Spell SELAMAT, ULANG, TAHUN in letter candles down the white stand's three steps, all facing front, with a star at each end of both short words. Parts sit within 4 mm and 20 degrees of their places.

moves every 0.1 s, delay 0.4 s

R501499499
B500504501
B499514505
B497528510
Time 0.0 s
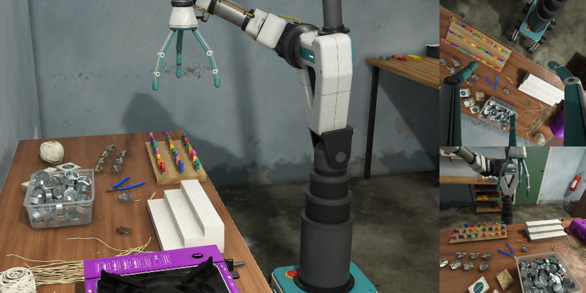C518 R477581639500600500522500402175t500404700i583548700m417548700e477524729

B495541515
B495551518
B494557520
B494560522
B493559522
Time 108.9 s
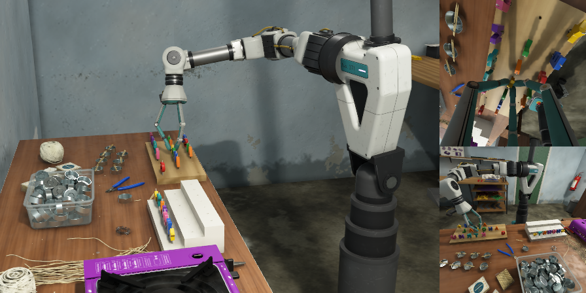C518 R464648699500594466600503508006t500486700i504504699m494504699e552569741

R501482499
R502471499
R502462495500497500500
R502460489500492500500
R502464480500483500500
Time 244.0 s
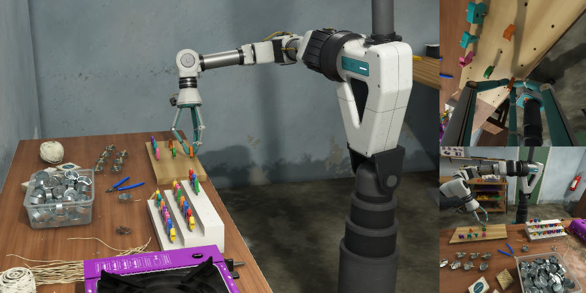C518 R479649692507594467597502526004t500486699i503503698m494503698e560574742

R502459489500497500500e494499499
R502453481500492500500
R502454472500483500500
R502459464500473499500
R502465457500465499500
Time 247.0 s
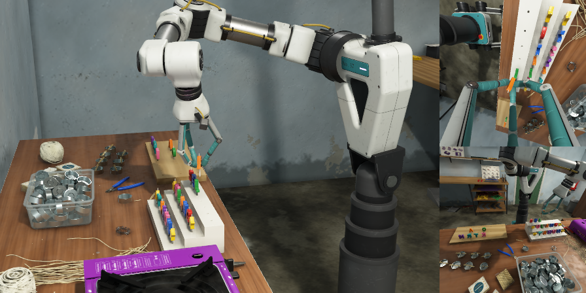C518 R488621582505594534400503506004t500486698i503503699m495504698e482538647

R501507500
R501504500
hold
hold
hold
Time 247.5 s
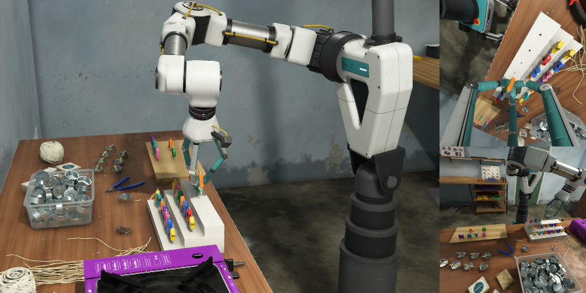C518 R489630575494594534403502476004t500486698i503503699m495504698e482541637

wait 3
R501500499
R501502499502500502500
R501505499503500503500
R502506499
R501506499
R501505500
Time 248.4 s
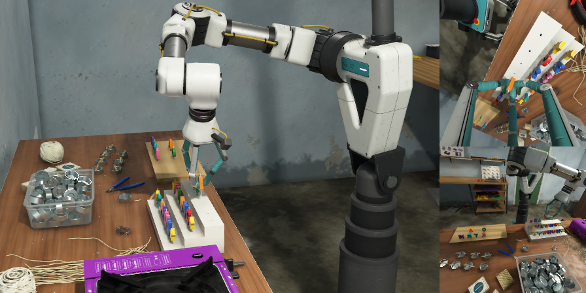C518 R488631575494594534403502476004t500486698i503503699m495504698e482542637

R501505500
R502506499
R502506499
R502506499
R501505499
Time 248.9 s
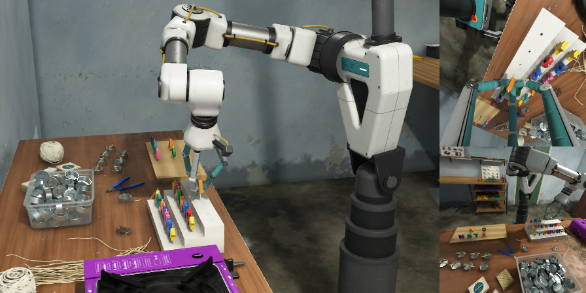C518 R488634575492593536403501476004t500486698i503503699m495504698e482543634

R501503500
hold
hold
hold
Rt500507498i490494496m509494496
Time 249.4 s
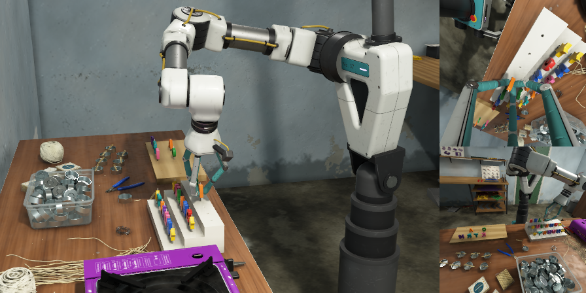C518 R488636575492593536403501476004t500486698i503503699m495504698e482544634

Rt500503500i496498499m503498499
Rt500499500i501500500m499500500
Ri501501500m499501500
Rt500499500i502501500m499501500
Rt500498500i502501500m498501500
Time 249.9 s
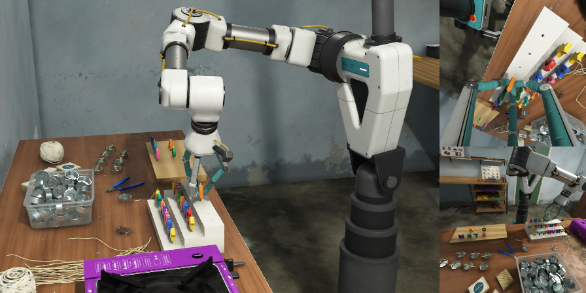C518 R488637575492593536403501476005t500486699i503503699m494504698e482544634

Rt500495500i506503500m495503500
Rt500492500i512506500m490505500
Rt500495500
Rt500499500
Rt500502500i503501500
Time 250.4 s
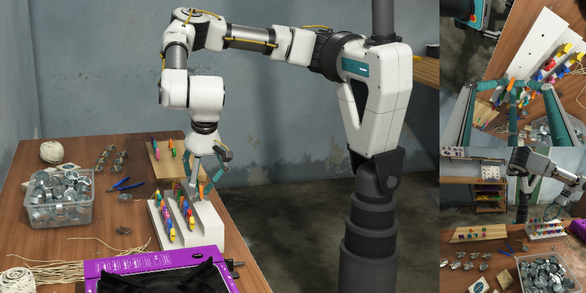C518 R488637575492593536403501476011t500483699i506505699m492505699e482544634

R501495499m499501501
R501491499
R501480500
R501470502
R495467516500504500500
